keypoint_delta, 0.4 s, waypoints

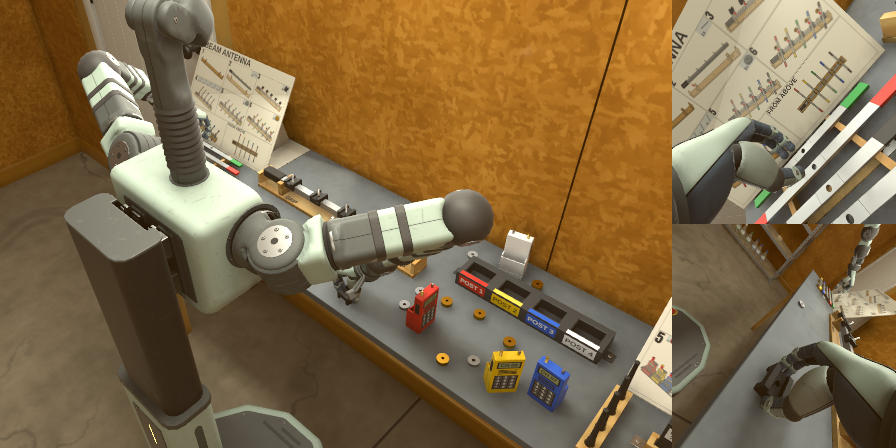R 10 1015 944, 1 100 1, -64 0 77, 34, tips 13 16 104, 20 62 105, 5 62 105, -8 34 55. L -427 954 1535, -1 100 0, -69 -1 -73, 20, tips 13 -23 105, 20 -56 105, 5 -56 105, -8 -33 56. Base. Camera 1031, -1 65 76, 100 2 0

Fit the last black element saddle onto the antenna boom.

R501494500488501514511501487t502523494i499487497m500488496r500500497 L500500500497500497503500503t500500500i500500500m500500500r500500500 B500500500
